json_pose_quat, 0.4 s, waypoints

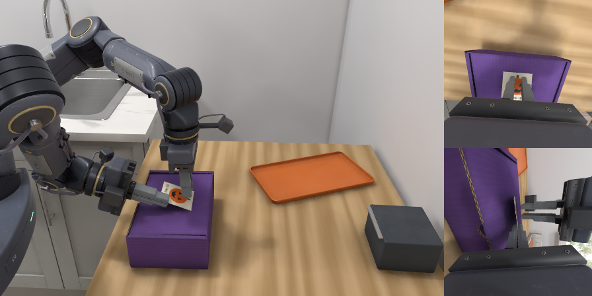R 491 -72 103, 93 -17 -34, 33 -7 94, 0. L 543 -53 112, 3 -1 -100, -19 -98 0, 13. Base. Camera 504 -752 596, 14 86 -48, 99 -16 0
{"right": {"position": [0.491, -0.072, 0.103], "rotation": [0.440, 0.630, 0.522, 0.370], "gripper": 0.000}, "left": {"position": [0.543, -0.053, 0.112], "rotation": [0.002, 0.995, -0.094, 0.018], "gripper": 0.013}, "base": [0.000, 0.000, 0.000]}

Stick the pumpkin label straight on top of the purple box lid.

{"right": {"position": [0.491, -0.072, 0.101]}, "left": {"position": [0.541, -0.052, 0.089]}}
